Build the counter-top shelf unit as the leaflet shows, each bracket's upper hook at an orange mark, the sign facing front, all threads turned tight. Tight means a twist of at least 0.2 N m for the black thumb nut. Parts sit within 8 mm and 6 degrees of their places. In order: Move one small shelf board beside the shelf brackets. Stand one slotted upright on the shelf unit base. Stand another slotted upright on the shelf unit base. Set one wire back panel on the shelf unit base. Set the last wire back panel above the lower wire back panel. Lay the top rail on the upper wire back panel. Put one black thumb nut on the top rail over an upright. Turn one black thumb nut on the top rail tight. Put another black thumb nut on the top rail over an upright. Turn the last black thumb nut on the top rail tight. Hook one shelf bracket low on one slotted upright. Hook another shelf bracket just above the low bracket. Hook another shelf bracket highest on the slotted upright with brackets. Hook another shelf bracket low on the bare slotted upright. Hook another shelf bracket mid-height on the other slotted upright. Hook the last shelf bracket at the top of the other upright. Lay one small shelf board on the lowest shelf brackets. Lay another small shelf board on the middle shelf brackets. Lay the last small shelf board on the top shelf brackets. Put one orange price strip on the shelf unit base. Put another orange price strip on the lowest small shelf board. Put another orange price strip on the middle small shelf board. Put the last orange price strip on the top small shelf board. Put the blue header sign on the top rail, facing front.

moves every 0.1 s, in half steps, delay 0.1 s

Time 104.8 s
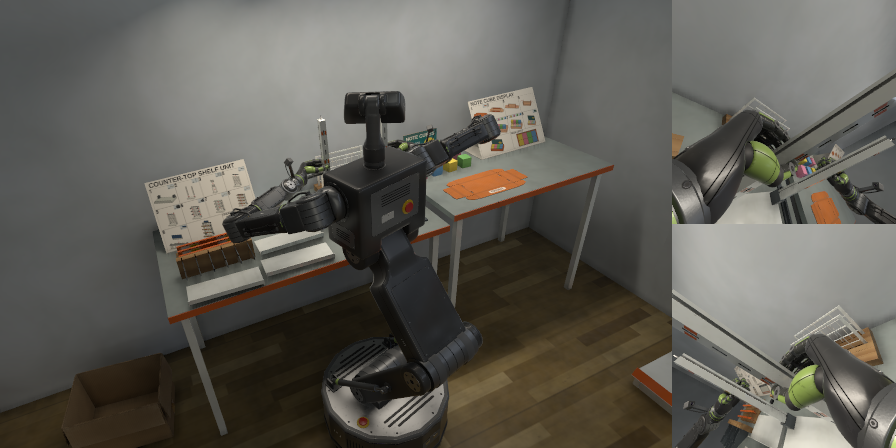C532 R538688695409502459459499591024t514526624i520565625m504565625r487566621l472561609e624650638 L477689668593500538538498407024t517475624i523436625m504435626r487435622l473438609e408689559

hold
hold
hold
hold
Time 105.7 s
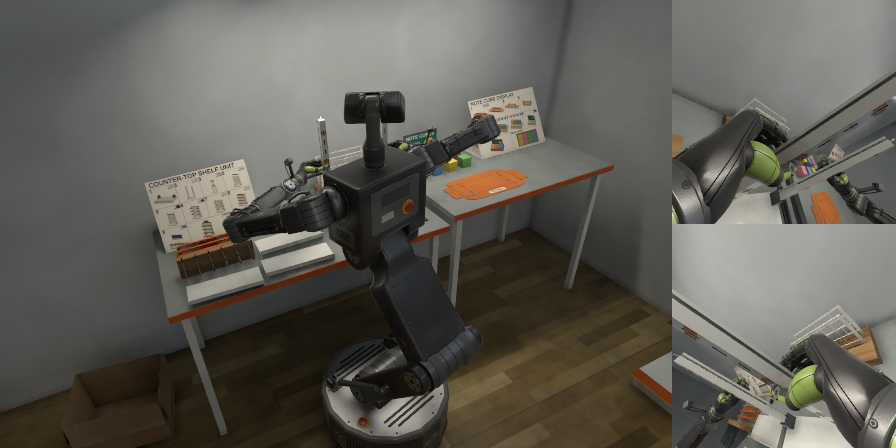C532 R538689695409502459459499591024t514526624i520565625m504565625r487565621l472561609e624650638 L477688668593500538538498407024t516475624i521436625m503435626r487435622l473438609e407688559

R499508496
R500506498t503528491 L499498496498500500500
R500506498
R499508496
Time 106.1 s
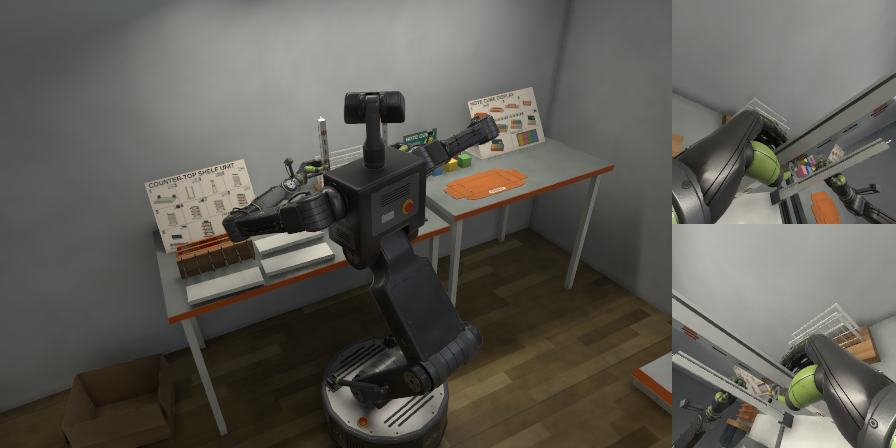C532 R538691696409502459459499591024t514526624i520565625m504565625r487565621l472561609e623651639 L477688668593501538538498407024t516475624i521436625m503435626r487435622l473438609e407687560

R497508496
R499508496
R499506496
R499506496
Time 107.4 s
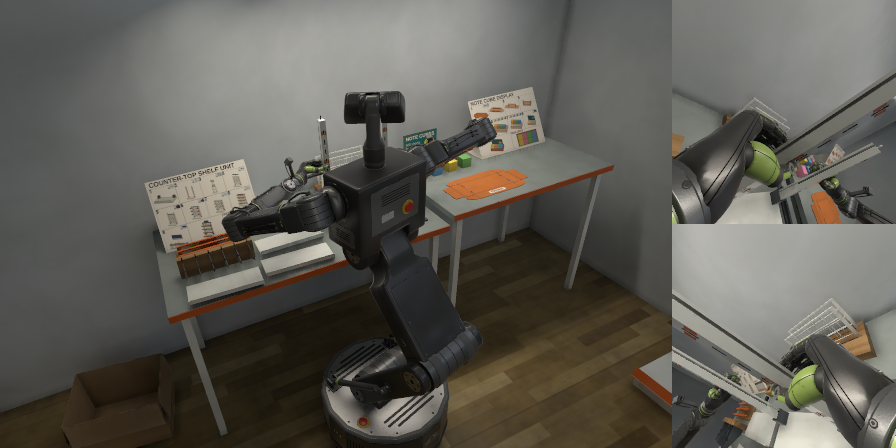C532 R538698695409502459459498591024t515526625i520565625m504565625r487565621l473561609e622654642 L477688668593501538538498407024t515475624i521436625m503435626r488435622l473438609e407687560

L500492498
L500484498
L499478496
L497476496
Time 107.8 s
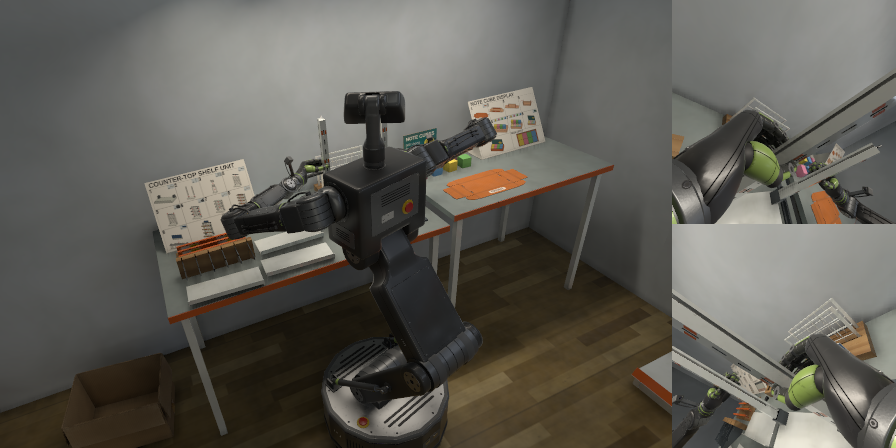C532 R538698696409502459459499591024t515526625i520565625m504565625r487565621l473561609e622654642 L477687668593501538538497407024t514475624i520436625m503435626r488435622l473438609e406683560

hold
hold
hold
hold
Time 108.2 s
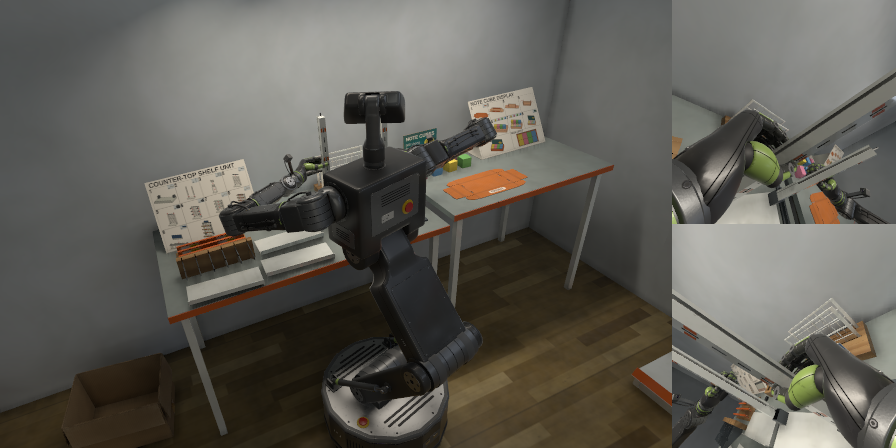C532 R538698695409502459459499591024t515526625i520565625m504565625r487565621l473561609e622654642 L477685668593501538538497407024t514475624i520436625m503435626r488435622l473438609e405682560

Rt503528490m500492497l499500500
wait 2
L502498498
L504502497
L504506499
L504508497
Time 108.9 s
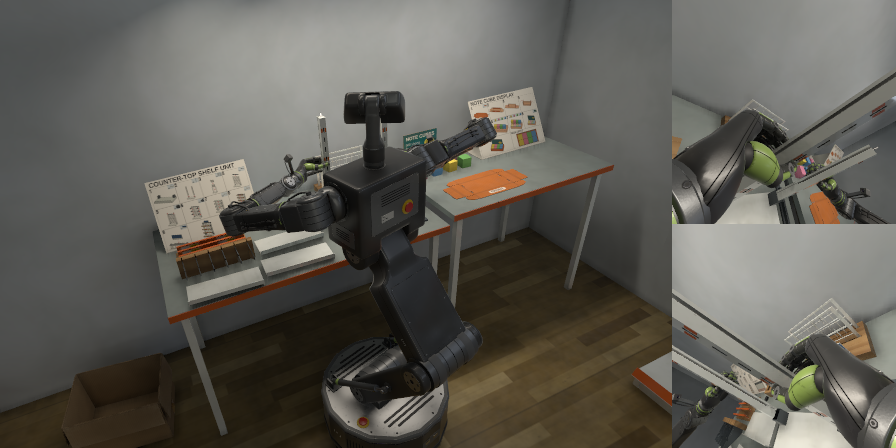C532 R538698695409502459459498591024t515526624i520565625m504565625r487565621l472561609e622654642 L477686668593501538538497407024t514475624i520436625m503435626r488435622l473438609e406683561

L502508498
L500506498
L500506498t504472491r500504499
L501508496
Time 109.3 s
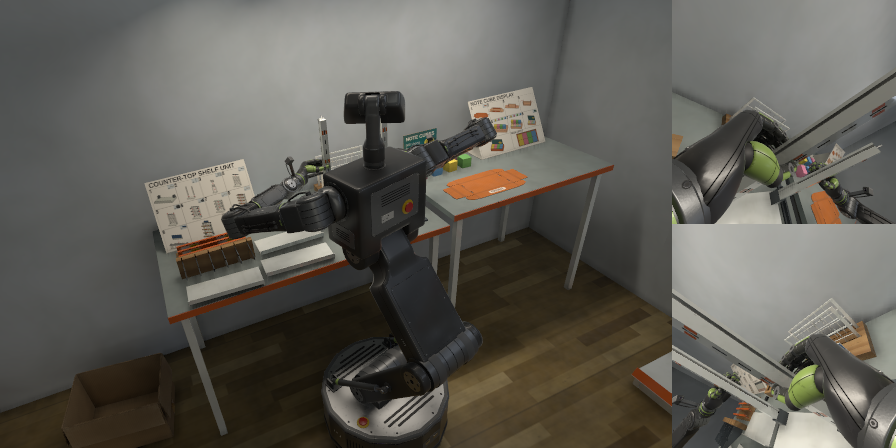C532 R538698695409502459459498591024t515526624i520565625m504565625r487566621l472561609e622654642 L477688669593501538538497407024t514475624i520436625m503435626r488435622l473438609e407686560

L501508496
L499508496
L499508496502500500500
L501510494
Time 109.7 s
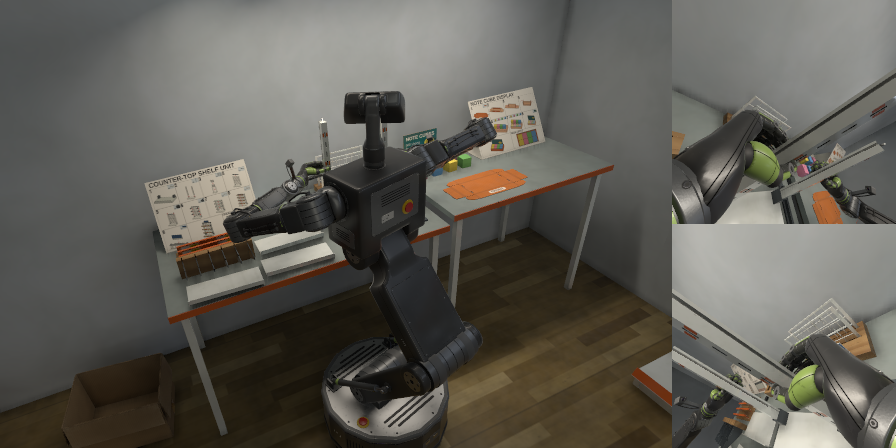C532 R538698695409502459459498591024t515526624i520565625m504565625r487566621l472561609e622654642 L477691668593501538538498407024t515475624i520436625m503435625r487435622l473438609e408690559

L501510494
L501508496
L501508496
L501508496
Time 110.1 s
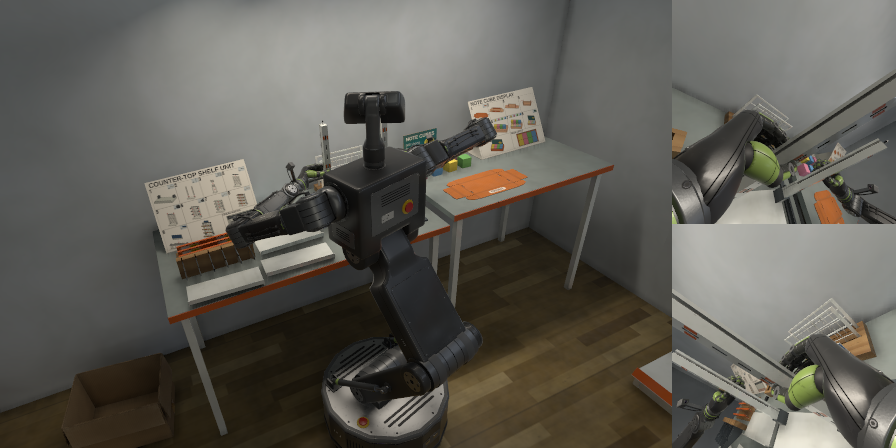C532 R538698695409502459459498591024t515526624i520565625m504565625r487566621l472561609e622654642 L478693668593501538538498407024t515475624i520436625m503435625r487435622l473438609e410694558

L499508496500500502500
L499508496
L501508496
L501508496502502500500
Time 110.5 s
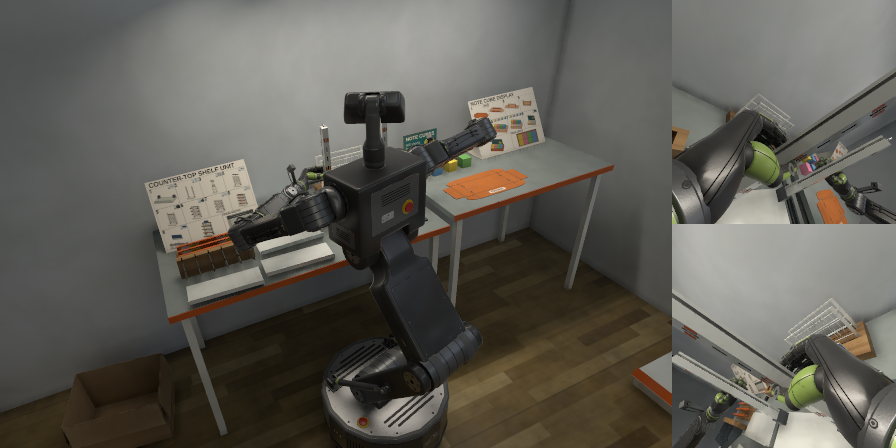C532 R538698695409502459459498591024t515526624i520565625m504565625r487566621l472561609e622654642 L478696668592502538538499408024t515475624i520436625m503435625r487435622l473438609e411697558

L501508496
L501510496
L501504496
hold
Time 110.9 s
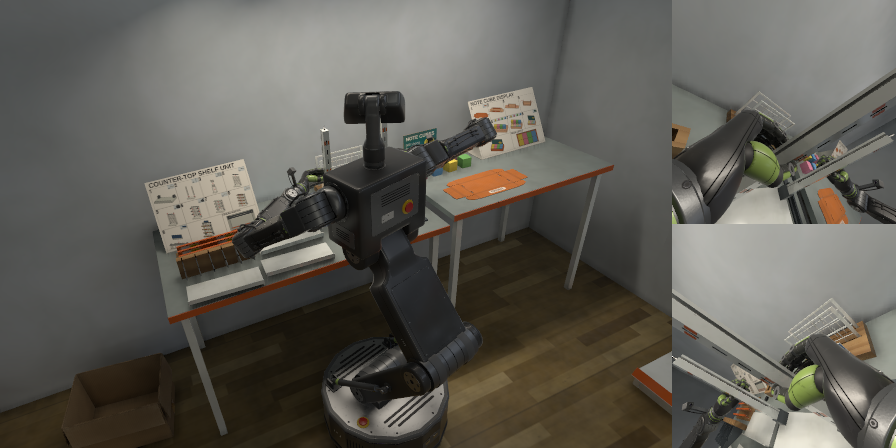C532 R538698695409502459459498591024t515526624i520565625m504565625r487566621l472561609e622654642 L478698668593501538538500407024t515475624i520436625m503435625r487435622l473438609e414702556

L499500496500500500500
Rt502528491i500484495
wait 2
L500496498
hold
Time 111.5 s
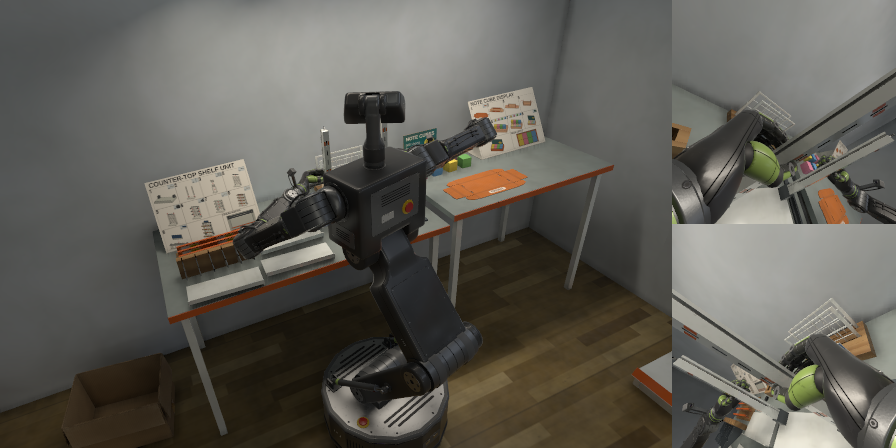C532 R538698695409502459459499591024t515526625i521565625m504565625r487565621l472561609e622654642 L478698668593501538538500407024t515475624i521436625m503435625r487435622l473438609e414702556

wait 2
Rt501524492i500487495m501493497r500497499 L499498496t503482496i500511497m501503499r500502499
Rt501520494i500489496m501494497 Lt500497500i500502500m500501500r500501500
Rt500517495i500490497m501495498r500498500 Lt500502500i500498500m500498500r500498500l500498500
Rt500516496i500491498 Lt500503500i500496500m499496500r500496500l500496500
Rt500514497i500492498 Lt500506499i500492499m500491499r500490500l500489500
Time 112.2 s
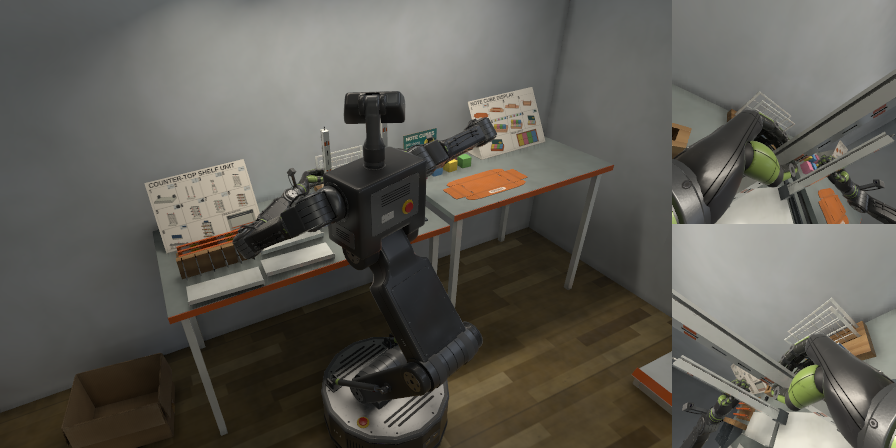C532 R538698695409502459459499591025t515525624i521565625m504566625r487566621l472561609e622654642 L478698668593501538538500407028t515478625i521435626m503434626r487434622l473437609e414702556

Rm500495499 Lt500515499i500481499m500483499r500488500l500482501
Rt500513497m500496499 Lt500511500i500485500m501486500r500488500l499483501
Ri500493498l501500500 Lt500506500i500491500r500491500l500489500
Rt500513497 Ll500495499
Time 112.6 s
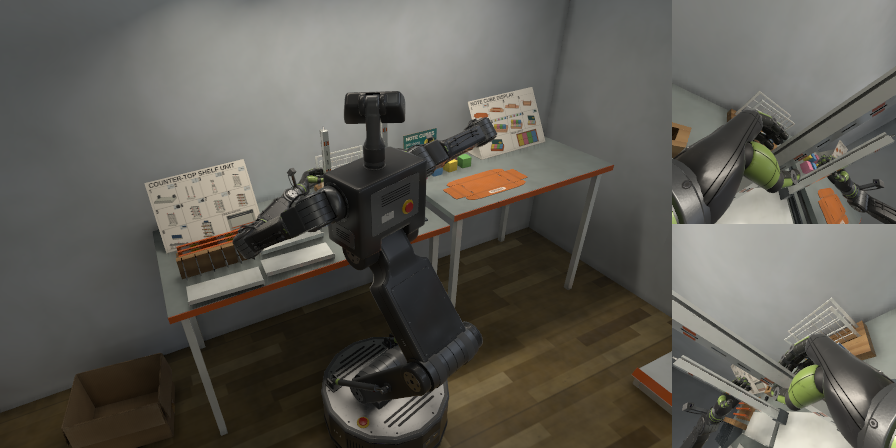C532 R538698695409502459459499591025t515525625i521565625m504565625r487566622l472561609e622654642 L478698667593501538538500407057t515490624i521418625m504418625r487421622l472418610e414702556

hold
R500498498t500508498i500496499m500498499r500499500 L493498495l500499500
Rt500501500i500499500m500499500r500499500l499500500 L476500487
R506498499t500498500i500502500m500502500r500502500l499502500 L461500481
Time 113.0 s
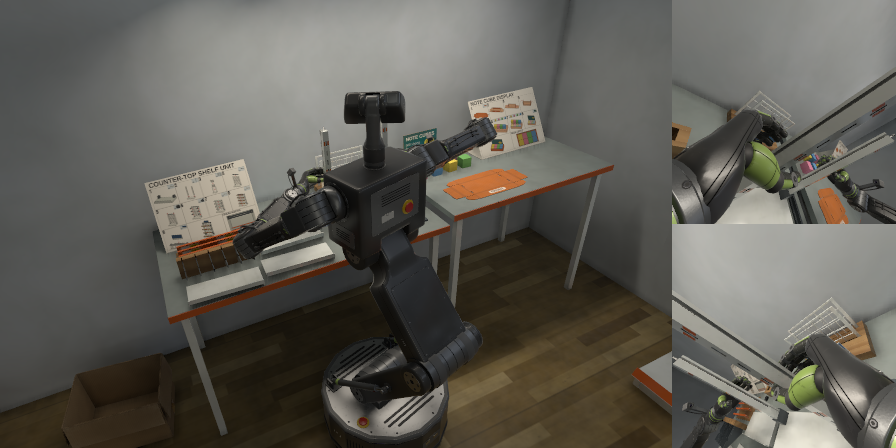C532 R538698696409502459459499591026t515524625i521565625m504566625r487566622l473561609e622654642 L477698667593501537537500407056t515489624i521418625m504417625r487418622l472415609e414703555

R521498505t500496500i500504500m500504500r500504500l499504500 L454498476
R536498513t500493500i500508500m500508500r500509500l500510500 L449494469498498502500
R545496516t500487500i500516500m500515500r500512500l499517501 L441486454493496509500
R549494517501502496500t500490500i500513500r500512500l499518501 L432476437490494516500
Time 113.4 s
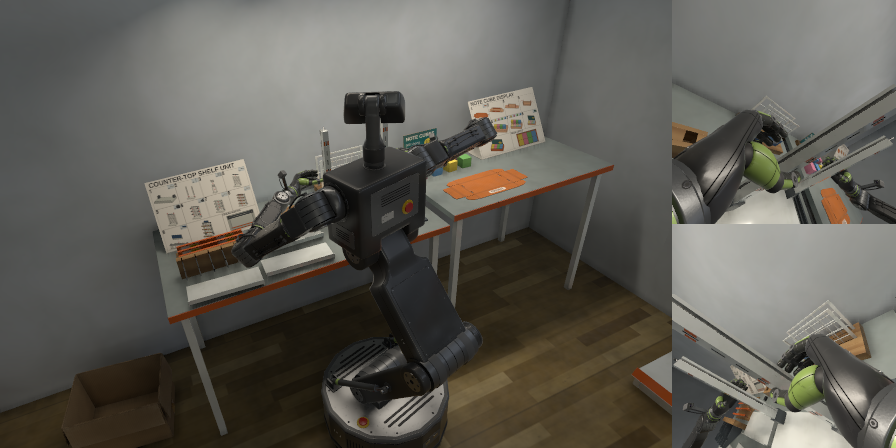C532 R543698698409502459459499591037t515519625i521571626m504571625r487572622l472568609e622653641 L466698662592503539539499408056t515489624i521418625m504417625r487418622l473415609e409701546

R557492514502504488500r500509500l501513500 L430470423487492522500e417368429
R562488509505506479500l501507499 L431466417483492525500e427338426
R563486505506508471500t501500500 L429464415481490525500e452344422
R559484502505510467500 L431466415481490525500e477380412
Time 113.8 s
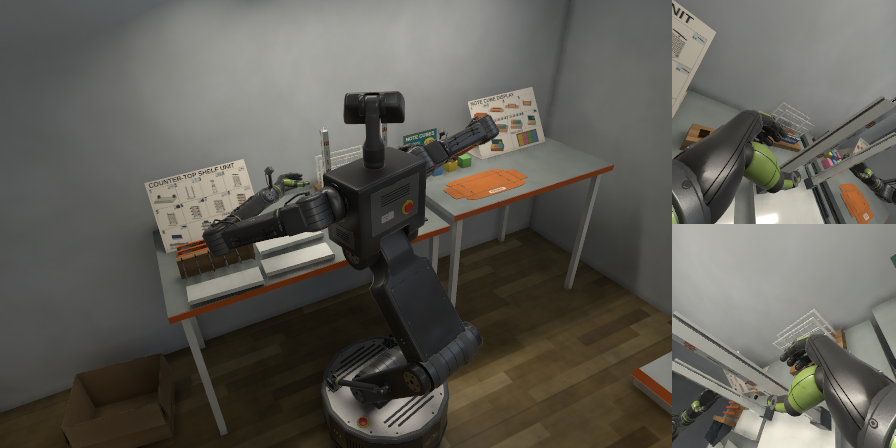C532 R558697701408516464463502593057t515511625i521582626m504582625r487583622l472585609e625647637 L449693644586526543546495411056t515489624i521418625m504417625r487418622l473415609e395671529

R557486500507510467500 L433468415482490527500
R555486500507510467500 L435468416480492527500
R555484500507512467500 L435470416480492527500
R555484500507510467500 L433470417479492525500
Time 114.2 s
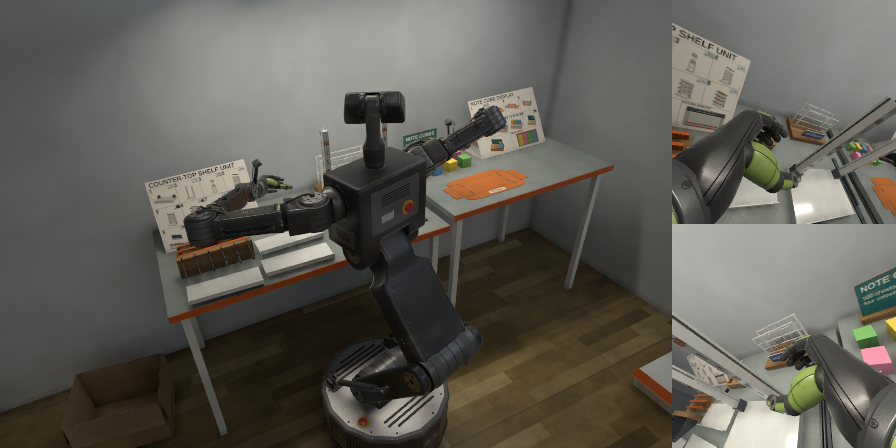C532 R570695702413540473472505596056t515511625i521582626m504582625r487583622l472585609e626636629 L434687626575548545554493416056t515489624i521418625m504417625r487418622l473415609e396658508

R555486500507510465500 L434470419479492525500
R555486502507510465500 L434468419482492527500
R553486503507510467500 L434470419482492527500
R551486501507510467500e490460475 L434472419480492527500
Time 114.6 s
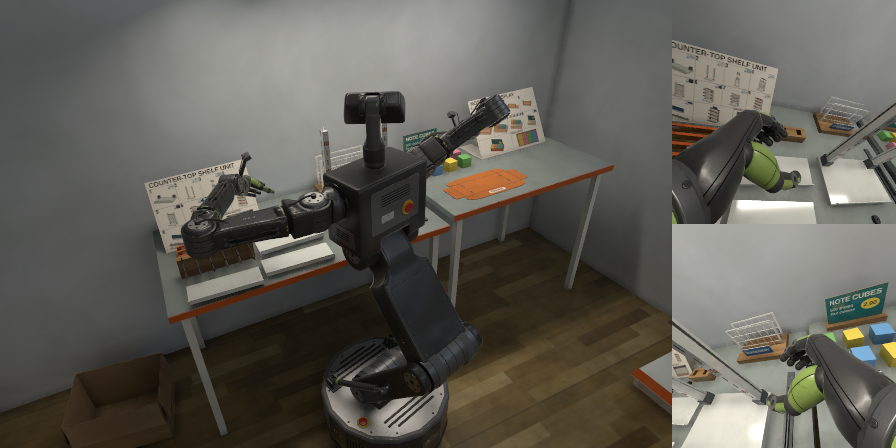C532 R583693703424563482481506598056t515511625i521582626m504582625r487583622l472585609e624625624 L419682608561567542562493422056t515489624i521418625m504417625r487418622l473415609e401656492

R551488501507510467500 L434472419480492527500
R553488501507512467500 L432470419480490527500
R553488503505512465500 L432472419479490525500
R551486503505510465500 L432472421479492525500
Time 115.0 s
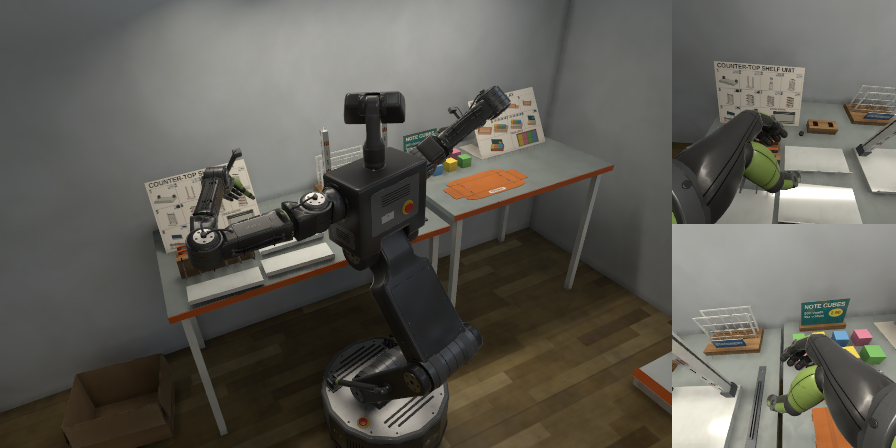C532 R593692704439579490490505599056t515511625i521582626m504582625r487583622l472585609e621616619 L406677593545582536568494427056t515489624i521418625m504417625r487418622l473415609e407656481

R551488503507510465500 L430474421480492527500
R551488503507510467500 L430474421480492527500
R551490503507510467500 L432472421480490527500
R551490503507510465500 L432472421480490527500
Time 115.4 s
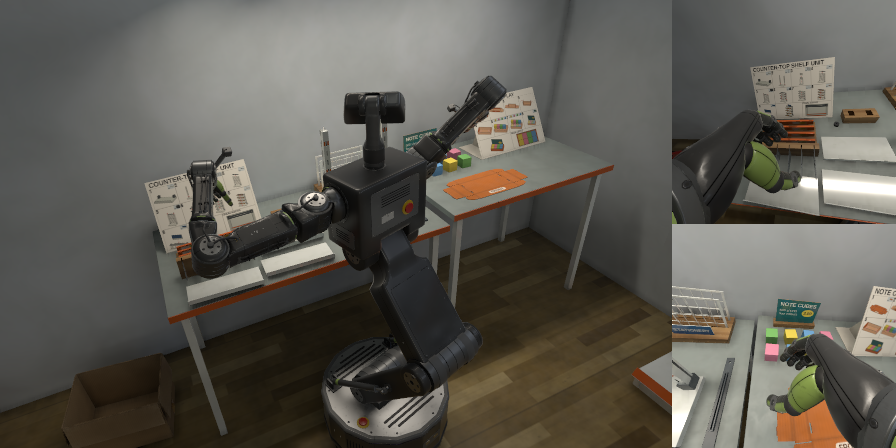C532 R607690705463593499500500600056t515511625i521582626m504582625r487583622l472585609e615608617 L388671573523594525575499434056t515489624i521418625m504417625r487418622l473415609e411658476

R551490503505510465500 L432474421479490525500
R549490503505510467500 L432476423479492525500
R547490503507510467500e484486502 L433476425479490525500e505510495
R543492504506510469500e476480503 L440478432481490523500
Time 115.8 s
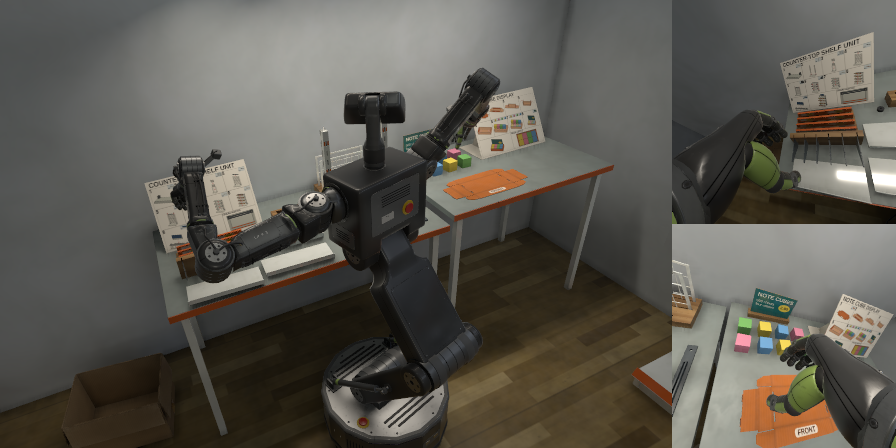C532 R619689706488599506507495600056t515511625i521582626m504582625r487583622l472585609e610603617 L373666555503599512579505439056t515489624i521418625m504417625r487418622l473415609e414659473

R533494503505508477500e475482510 L454480448485494520500
R523496503504504483500 L469490466490496514500
R510498503 L484494484495498507500
hold
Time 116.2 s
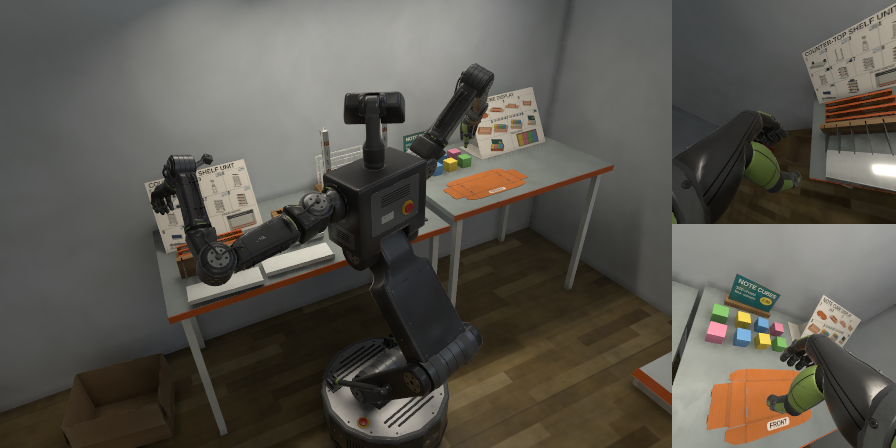C532 R625688706501600509510491599056t515511625i521582626m504582625r487583622l472585609e606600618 L365663546493600505581509442056t515489624i521418625m504417625r487418622l473415609e414660472

hold
hold
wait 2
R498500502 L499502504
R496502503 L497502507
